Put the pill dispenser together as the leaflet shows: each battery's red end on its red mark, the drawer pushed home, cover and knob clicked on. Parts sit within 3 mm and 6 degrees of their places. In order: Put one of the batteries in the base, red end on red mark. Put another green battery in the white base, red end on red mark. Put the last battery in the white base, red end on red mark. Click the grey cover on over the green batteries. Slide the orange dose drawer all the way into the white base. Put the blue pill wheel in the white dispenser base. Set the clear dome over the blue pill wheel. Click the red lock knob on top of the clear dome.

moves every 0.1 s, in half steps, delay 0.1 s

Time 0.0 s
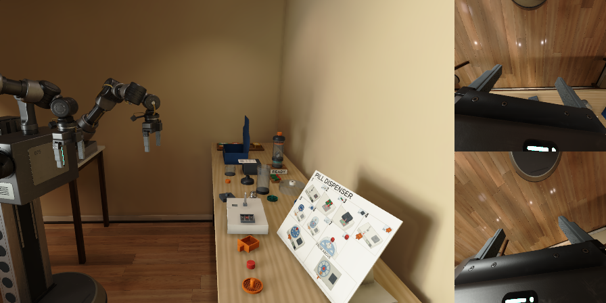C515 R349586523500600500519500598110e300504476 L415586583500600500519500598110e360521619

hold
R500498500 L500498500
R500492500e500492500 L500492500e500492500
R500482500e500482500 L500482500e500482500
R500472500e500470500 L500472500e502470502
R498464500e500462500 L498464502e502462502
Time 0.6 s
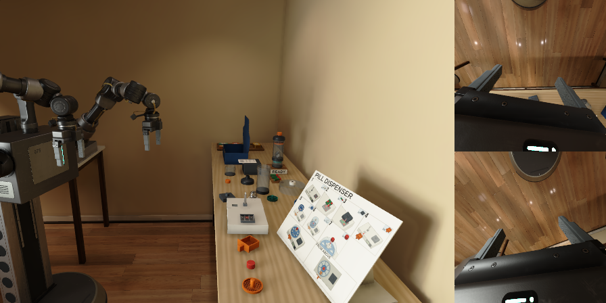C515 R349583523500600500519500598110e300501476 L415583583500600500519500598110e360518619

R498456500e500456500 L498454502e500456500
R500448500e498454500 L500446500e497452495
R500442500e496450501 L500442498e494450491
R500444500e496450501 L500446500e495450493
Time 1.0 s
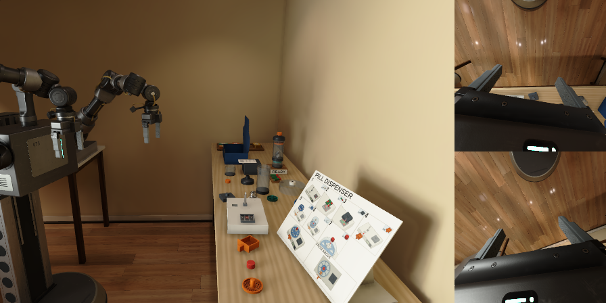C515 R349573523500600500519500598110e300492476 L415573583500600500519500598110e360509618

R500450500e500454502 L500452500e498454498
R500454502e500456500 L500454500e500456500
R500456502e500454500 L500454500e500456498
R500456500e500454500 L500456500e502454502
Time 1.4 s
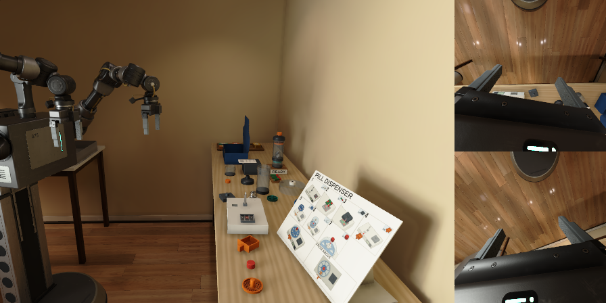C515 R349564523500600500519500598110e299483477 L415563583500600500519500598110e359500617

R500454500e500454500 L500456500e502454500
R500452500e500454500 L500452500e500454500
R500454500e500454500 L500452500e500454500
R500456500e500454498 L500456500e500454502
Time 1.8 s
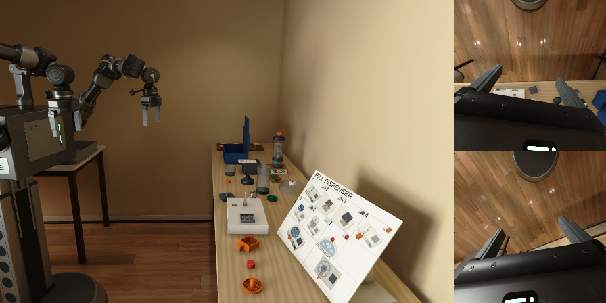C515 R349555523500600500519500598110e299474477 L415554583500600500519500598110e359491617

R500454500e500454500 L500454500e500454500
R500454500e500454500 L500454500e500454500
R500452500e500454500 L498452500e500454500
R498454500e500454500 L498454500e500454502
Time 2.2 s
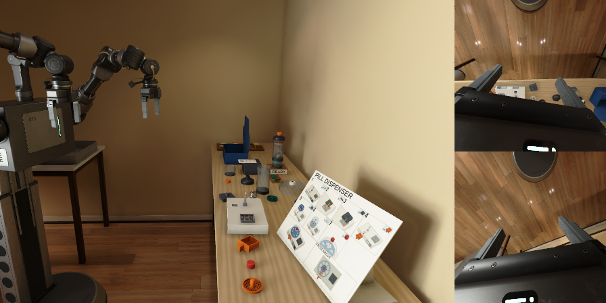C515 R349546523500600500519500598110e299465477 L415545583500600500519500598110e359482617

R498454500e500454500 L500454500e500454500
R500456500e500454500 L500456500e502454502
R500456500e502454500 L500456500e502454500
R500454500e502454500 L500454500e502454502
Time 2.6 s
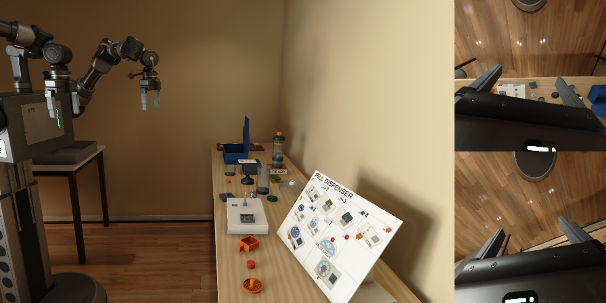C515 R349537523500600500519500598110e299456477 L415536583500600500519500598110e359473618

R500452500e500454500 L500452500e498452500
R500454500e500454500 L500452500e500454500
R500454502e500454500 L500454502e500454500
R500454502e500454500 L500454500e500454500
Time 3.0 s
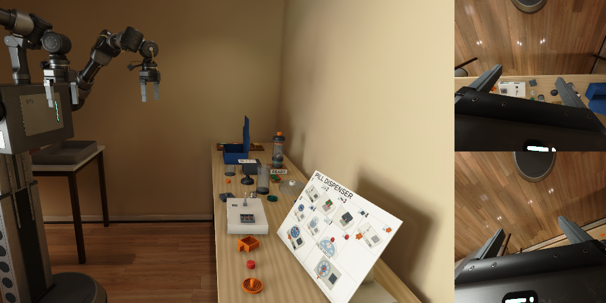C515 R349528523500600500519500598110e299447477 L415527583500600500519500598110e359464617

R500452500e500454500 L500454500e500452500
R500454500e500454500 L500454500e500454500
R498458500e500456498 L498456500e502456502
R500462500e504456499 L500460500e505456505
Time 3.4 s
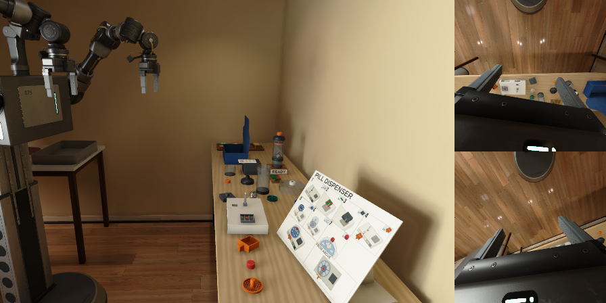C515 R349519523500600500519500598110e300438477 L415518583500600500519500598110e359455618

R500470500e507460497 L500470500e506462509
R500480500e504474499 L500480502e505474507
R500490500e500488498 L500490502e501488504
hold
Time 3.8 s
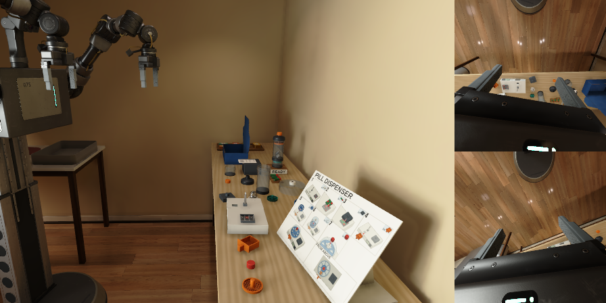C515 R349514523500600500519500598110e300432476 L415514583500600500519500598110e360449619

hold
hold
B504500505
B513500515
L504500501 B526501529
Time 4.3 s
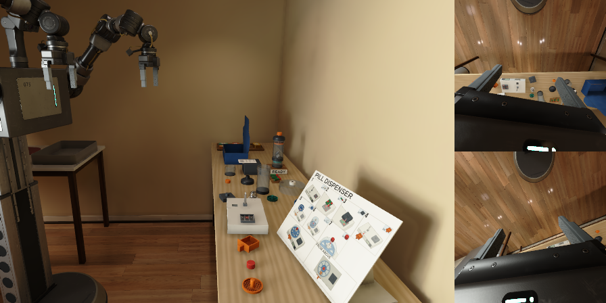C515 R351514524500600500517500599110e304432476 L415513585500600500517500599110e362449620

L512504502 B538501543
R520504504 L519508506 B547502553
R517502506 B555503562
B560504568
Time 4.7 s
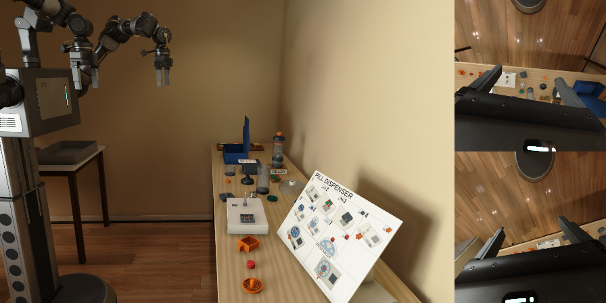C515 R378514535500600500502500600110e338432481 L432514605500600500502500600110e372449632

L499500506 B564504571
B565504572
L495498503 B563504571
B558504567
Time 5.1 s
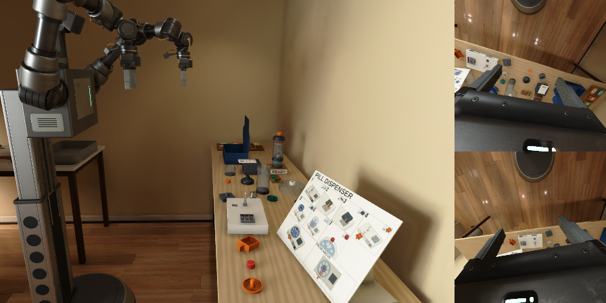C515 R411514558500600500481500598110e383432496 L449514638500600500481500598110e385449651

B552503558
B543502546
B533502536
B521501524
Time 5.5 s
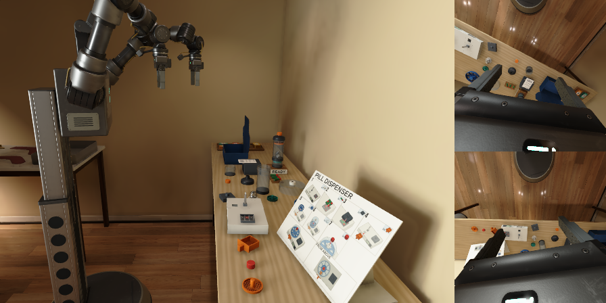C515 R432514578499600500466500594110e412432512 L457515663499600500466500594110e391449666

L489494492
R490498490 L492494488 B506501496
L494494489 B512501486
B523500475
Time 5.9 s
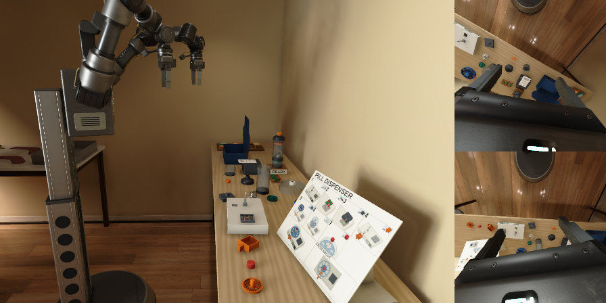C515 R433514578500600500466500594110e417432514 L459513663500600500466500594110e395449667

B532500463
L522510504 B541499454
R516504501 B548498445
B555497437
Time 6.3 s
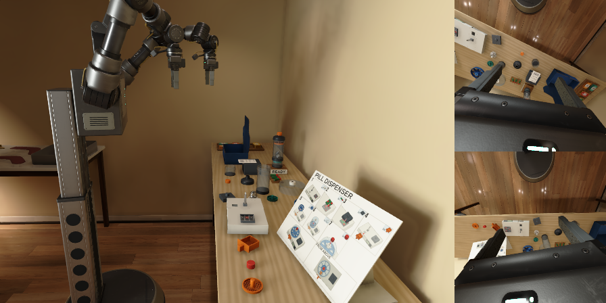C515 R450514572500600500478500598110e424432509 L486514653500600500478500598110e422450663

B560497433
L496496491 B564496428
B566495425
B568495423
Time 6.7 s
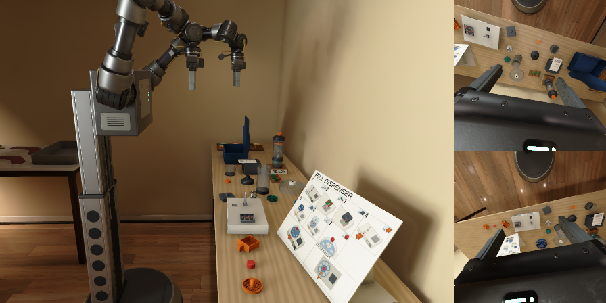C515 R471514556500600500498500600110e433432500 L523514627500600500498500600110e463449651

B569495426
B567495428
B563495431
B559495436
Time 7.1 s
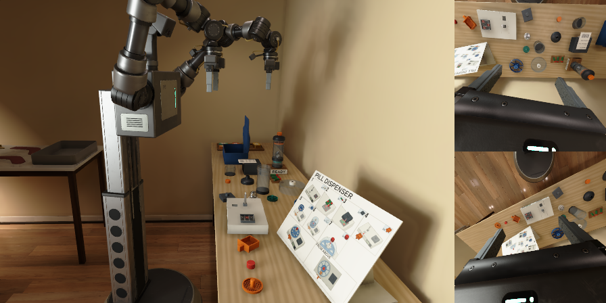C515 R491514534500600500520500598110e441432488 L558514593499600500520500598110e503450629

B553496444
B547497452
B538497461
L496498507 B530498469
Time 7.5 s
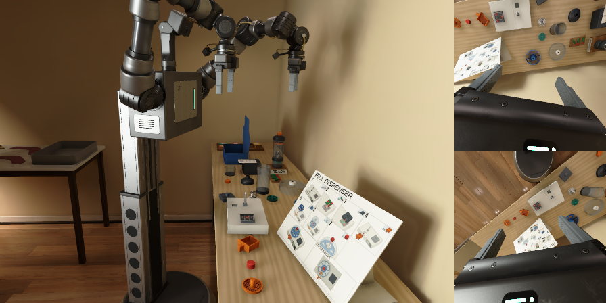C515 R501514516500600500535500594110e445432478 L576514564500600500535500594110e528449608

B521498481
R493496507 L493496507 B511499491
L495496507
hold
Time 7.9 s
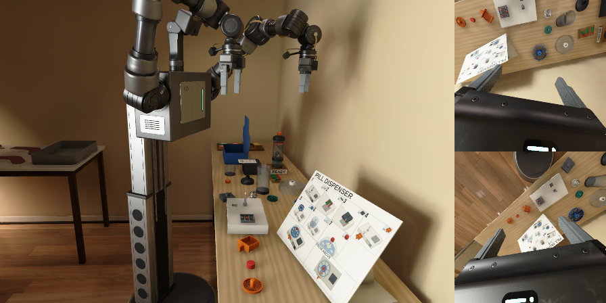C515 R505514511500600500538500592110e447432476 L581514557500600500538500592110e534449603

L495496507
hold
hold
hold
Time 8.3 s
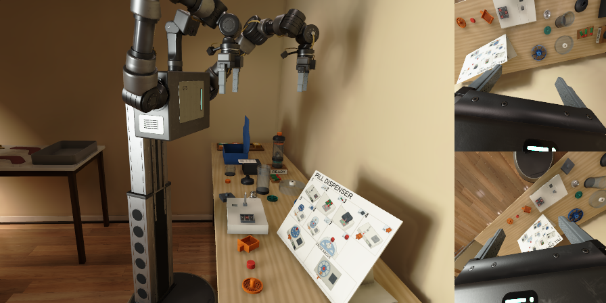C515 R503514512500600500538500592110e446432476 L580514558500600500538500592110e534449603

hold
hold
hold
hold
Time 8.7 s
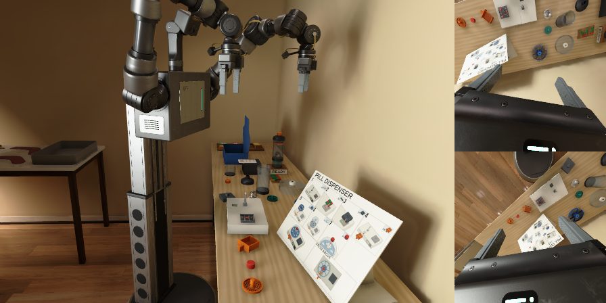C515 R504514512500600500538500592110e446432476 L580514557500600500538500592110e534449603

hold
L501520516500504500497e510496533 B500500500
L501542537500510500493e524496564
L500562559500516500500e538504587
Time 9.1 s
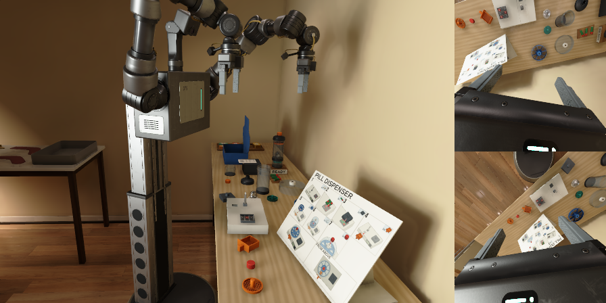C515 R504514511500600500538500592110e446433476 L580518560500600500541500591103e536449609

L500572571500518500495e545516593
L502586584500520500500e547526599
L501596588500522500494e549538604
L500602590500524500500e549548604
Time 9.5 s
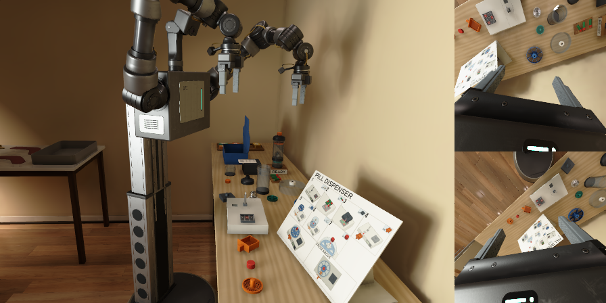C515 R504514512500600500538500592110e446432476 L580534575500600500553500585092e545454628

L500602590500526502495e549564602
L500602594500526500500e544568597
L499604596500526500495
L499602596500524500500e531574590
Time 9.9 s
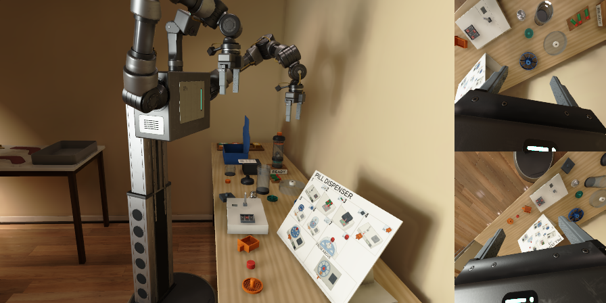C515 R504514512500600500538500592110e446432476 L580554593500600500567500574082e553466647

L499604596500524500494
L500604594500524500500
L500604594500526500495e510584582
L500602594500526500500e504586580
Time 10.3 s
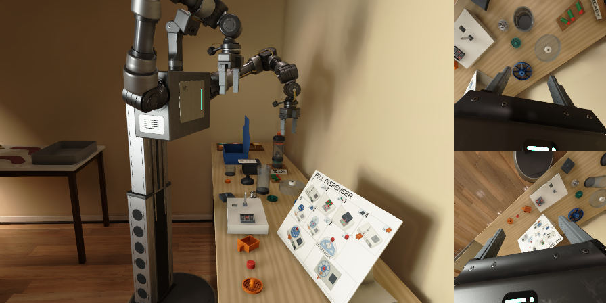C515 R504514512500600500538500592110e446432476 L579574612500600500579500562071e557481664

L500602594500524500494e498592581
L502602594500524500500e491588576
L502604594500524500497e485594573
L500602594500526498500e478590569
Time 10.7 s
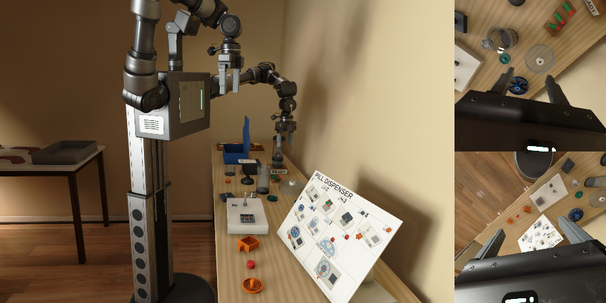C515 R504514512500600500538500592110e446432476 L579595630499600500588501548062e555499679

L500602594500526498500e470584567
L500602594500526498500e468578559
L500604594500524500500e467572553
Re502498500 L500602592500524500500e469562543
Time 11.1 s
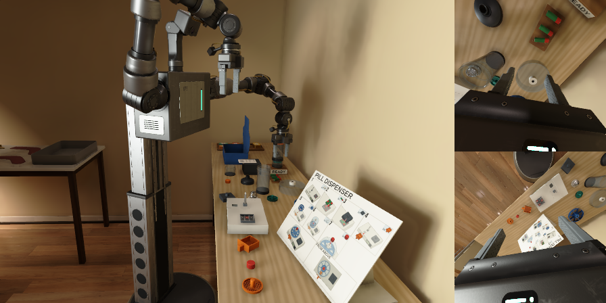C515 R504514512500600500538500592110e446432476 L579615648500600500595500532062e549515691

L500606590500524498500e468560536
L500600580500524498500
L498594569500522498500
L502574543500516498500
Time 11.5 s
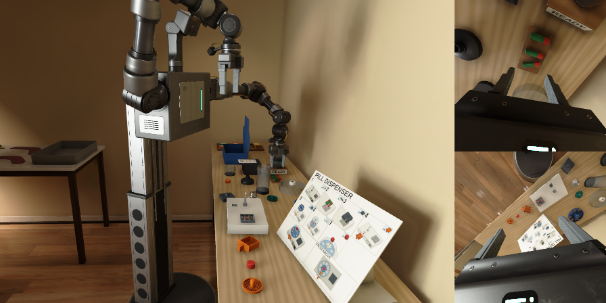C515 R504514512500600500538500592110e446433476 L579635664500600500599500517062e545525696

L499554524500510500500
L501528506500506500500
L500510502
hold
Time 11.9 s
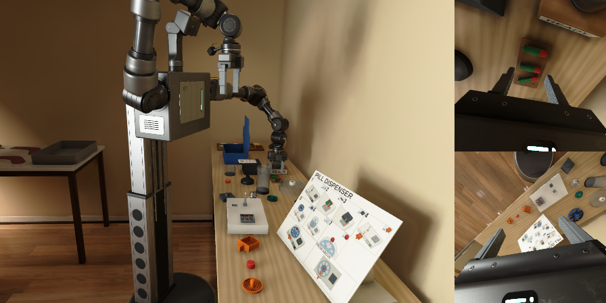C515 R504514512500600500538500592110e446433476 L579642668500600500599500512062e545529695

hold
L500512502500502500500
L499526504500506500500
L497532504500506500500
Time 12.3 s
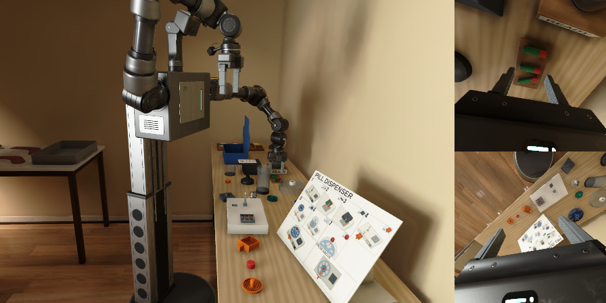C515 R503514512500600500538500592110e446433476 L579645668500600500600500510062e546530694

L498528500
L500518500
L500512500
hold
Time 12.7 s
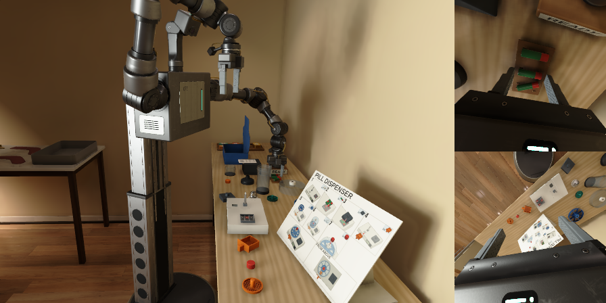C515 R504514512500600500538500592110e446433476 L579649668500600500600500509062e546532693

L500502500500500500483
hold
hold
hold
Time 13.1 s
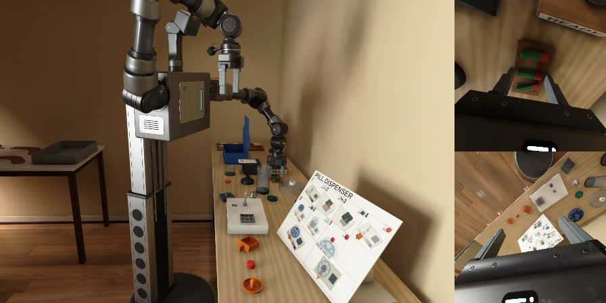C515 R504514512500600500538500592110e446433476 L579649668500600500600500509050e546533692

hold
hold
L500498500500502500495
L498480498500504500500
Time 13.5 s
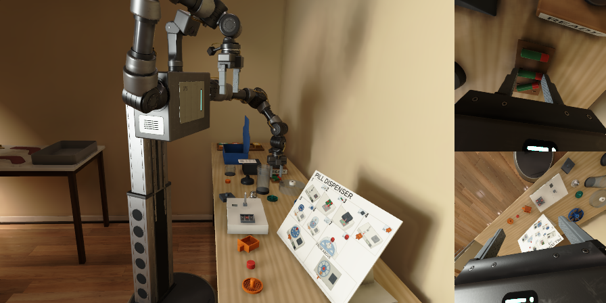C515 R504514512500600500538500592110e446433476 L579649668500600500600500508048e546532693

L500456492500508500500
L504432470500516500500
L508436461500518500500
L506462473
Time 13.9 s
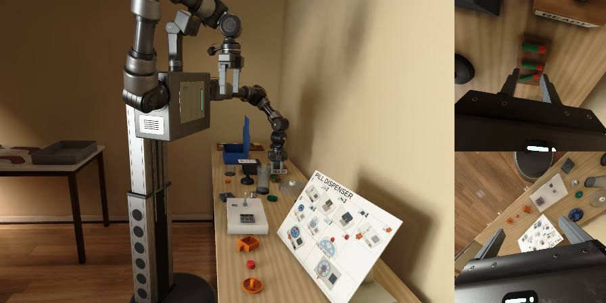C515 R504514512500600500538500592110e446433476 L580638664501600500600499499044e546527695

hold
L500500500
hold
L501504506500498500514
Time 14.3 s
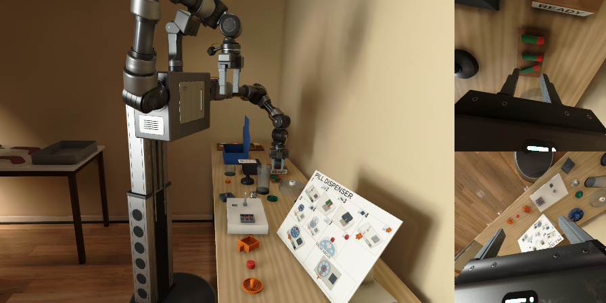C515 R504514512500600500538500592110e446433476 L580637663500600500600500498044e546527694

L500514518500492500500
L500526529500486500516
L498534528500484500500
L500530518500488500500
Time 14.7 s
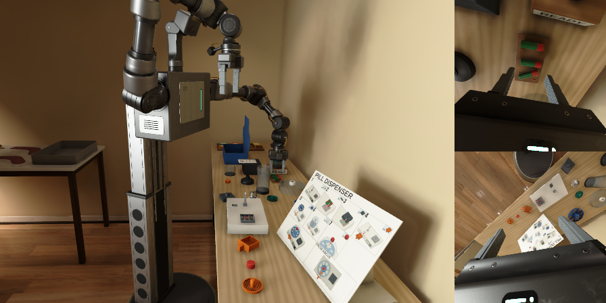C515 R504514512500600500538500592110e446433476 L580641667500600500600500506062e545529695

L500518508
L502506502
hold
hold
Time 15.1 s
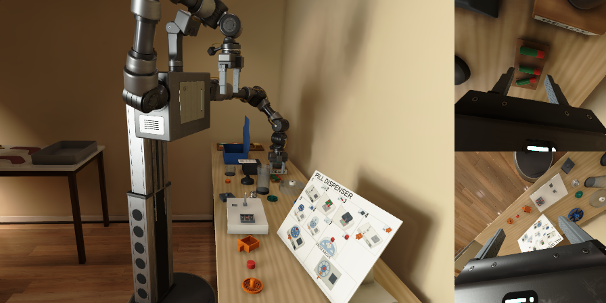C515 R504514512500600500538500592110e446433476 L580644668500600500600500508062e545530694

L498512500
L498524500
L500530500500502500500
L500526498
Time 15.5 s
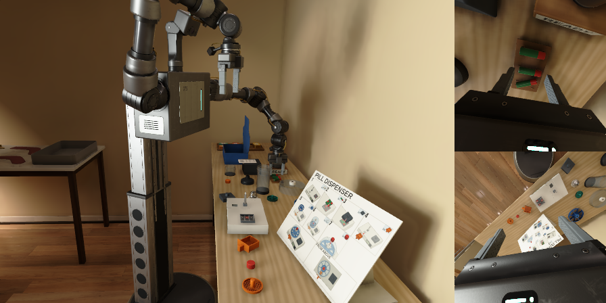C515 R504514512500600500538500592110e446433476 L580647668500600500600500508062e546532693

L500518498
L500510500
L500504498
L500502500500500500483
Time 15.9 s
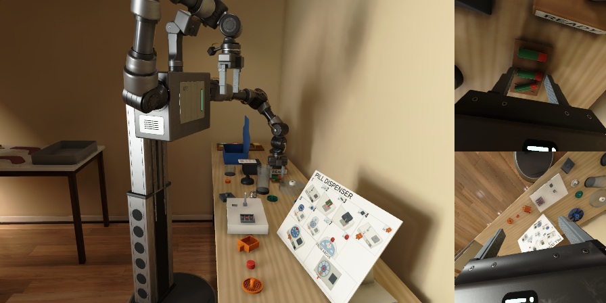C515 R504514512500600500538500592110e446433476 L580650668500600500600500507062e547534692

hold
L500500500
hold
hold
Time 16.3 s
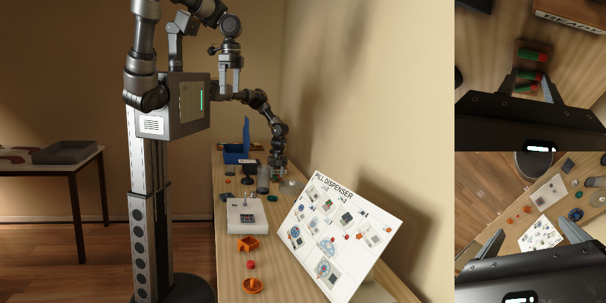C515 R504514512500600500538500592110e446433476 L580650668500600500600500507050e547534692

hold
L500496500500502500494
L498478498500504500500
L500454492500506500500
L504430470500514500500
L509420445500524500500e511458494
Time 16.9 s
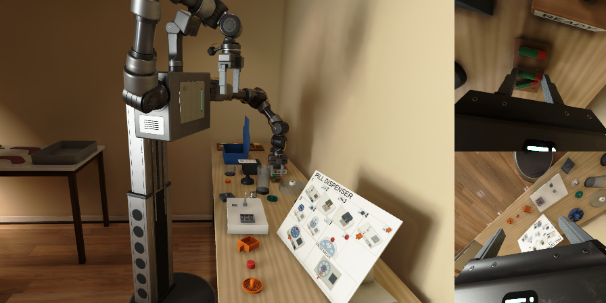C515 R504514512500600500538500592110e446433476 L580645667500600500600500504049e546530694

L514428409500532500500e534464464
L519444385500536502500
L522464368500536502500
L523478364500536500500
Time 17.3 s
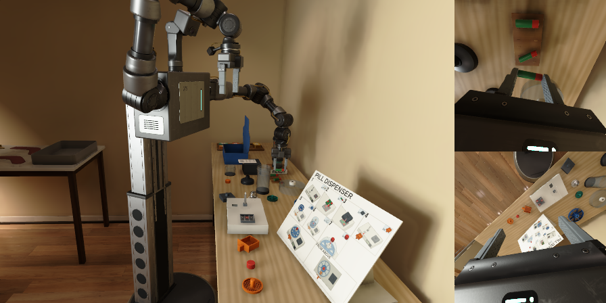C515 R503514512500600500538500592110e446433476 L583631649500600500598500482049e554524684

L521492364500536500500
L521496364500536500500e554500382
L517502363500536500500
L516502360500536498500
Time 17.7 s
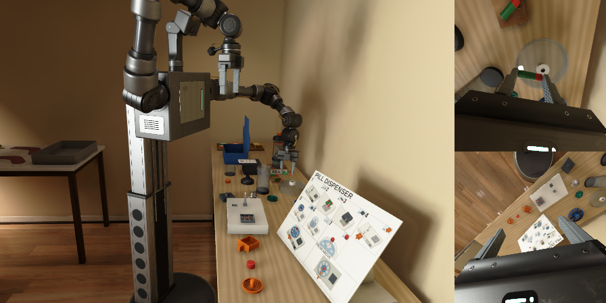C515 R504514512500600500538500592110e446433476 L588630622500600500591500459049e564525662

L508502361500536500500
L498504359500536500500
L480504363500536500500
L466504367498536500500e505504383
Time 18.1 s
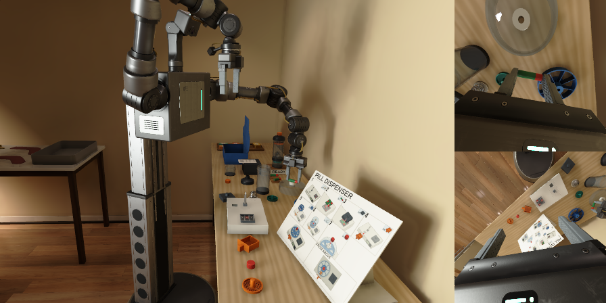C515 R504514512500600500538500592110e446433476 L589631595500600500579501438049e569527638

L451504370498536500500
L441504378500536498500
L425504385500536500500
L416504391500536500500
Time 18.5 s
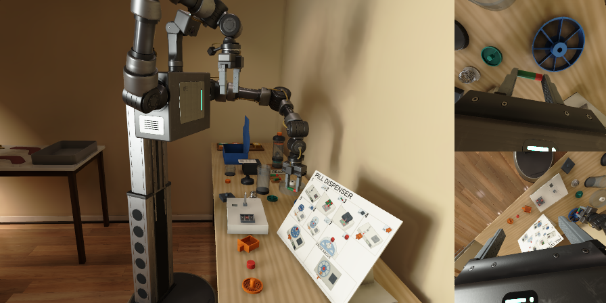C515 R504514512500600500538500592110e446433476 L580632570500600500561500421049e568528617

L406504400500536500500
L401504405498536500500e472504405
L397502406498536500500
L396502408500536500500
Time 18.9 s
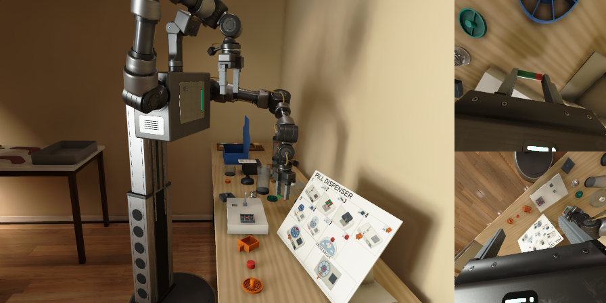C515 R504514512500600500538500592110e446432476 L562632550500600500540500408049e563529599

L394504407500536500500
L398504408500536500500
L405506414500534500500
L415510424500530500500
